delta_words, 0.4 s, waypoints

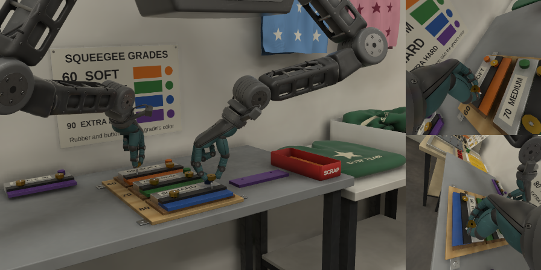R 10 315 1017, 0 100 0, -100 0 -2, 16, tips 15 31 124, 24 63 125, 7 61 125, -10 43 56. L -198 315 1161, 0 100 0, -7 0 -100, 16, tips 16 -32 124, 24 -63 125, 5 -61 125, -10 -43 56. Base. Camera 1236, -1 21 98, 100 3 0

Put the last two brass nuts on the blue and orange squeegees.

R right 1 down 2 away 2 tipaway 0 close 14t501516495i499492498m500493497r500500500 L down 1 tipaway 0 close 15t501484495i499508498m500507497r500501500 B500500500
